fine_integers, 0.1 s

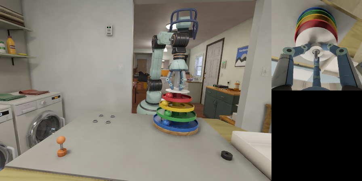R 425 110 231, 7 3 -100, 15 99 4, 36, tips 0 -27 146, 22 12 147, -22 12 146. Base. Camera 1110 -45 321, -98 -11 -17, -12 99 2
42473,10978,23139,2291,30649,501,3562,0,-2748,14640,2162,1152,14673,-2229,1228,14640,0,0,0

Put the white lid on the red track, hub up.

42477,10995,23158,2291,30647,501,4310,0,-3207,14645,2560,1378,14682,-2618,1505,14645,-2,0,0
